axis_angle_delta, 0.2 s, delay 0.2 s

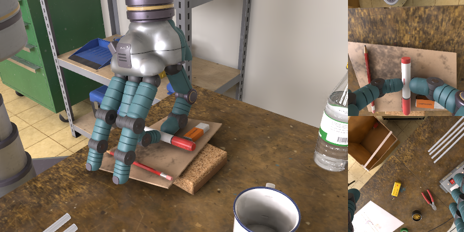R 752 30 372, 0 0 -100, 0 100 0, 202, tips 0 -119 232, 37 116 235, 0 116 235, -37 116 235. L 328 507 31, 19 2 -98, -69 72 -12, 11, tips 0 21 208, 37 -139 226, 0 -18 209, -37 -138 225. Camera 872 496 436, -84 6 -54, 9 100 -3

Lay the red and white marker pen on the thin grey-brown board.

right position: 0.0 0.0 0.0; rotation: 0.43 -0.66 -0.62 0.1
left position: 0.0 0.0 -0.1; gripper: 1.0; thumb: 0.0 0.0 0.0; index: 0.0 0.1 0.0; middle: 0.0 0.0 0.0; ring: 0.0 0.1 0.1
